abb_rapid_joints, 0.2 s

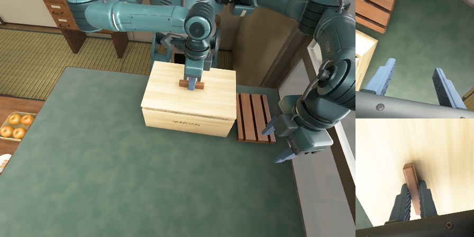R joints 98 4 -85 87 -83 96 -6, 414 60 880, 0 -1 -100, -100 3 0, 14. L joints 104 29 -95 47 -78 97 -56, 616 270 926, 3 -9 -100, 97 26 1, 61. Torso joints 235. Base. Camera 828 56 1342, -52 -5 -85, -12 99 2
T_ROB_R: MoveAbsJ [97.9,4.3,-85.0,86.6,-82.7,96.3,-5.6], vmax, fine, tool0;
T_ROB_R: g_MoveTo 13.8;
T_ROB_L: MoveAbsJ [104.4,28.9,-95.1,46.7,-77.5,96.6,-56.3], vmax, fine, tool0;
T_ROB_L: g_MoveTo 61.1;
Set_torso [234.7];
Set_base [0.0,0.0,0.0];

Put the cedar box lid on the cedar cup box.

T_ROB_R: MoveAbsJ [97.8,4.4,-85.1,86.6,-82.8,96.2,-5.5], vmax, fine, tool0;
T_ROB_R: g_MoveTo 0.0;
T_ROB_L: MoveAbsJ [104.4,29.0,-95.1,46.8,-77.5,96.6,-56.2], vmax, fine, tool0;
Set_base [0.1,0.1,0.0];
